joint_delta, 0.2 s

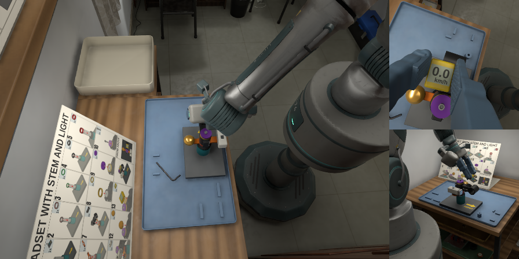R joints -36 34 110 -43 53 -43, 500 173 191, 21 -51 -83, -94 -35 -2, 32. Torso joints 263. Camera 464 571 801, 8 -48 -88, -98 -22 3

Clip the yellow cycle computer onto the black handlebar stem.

R465505495538522533490
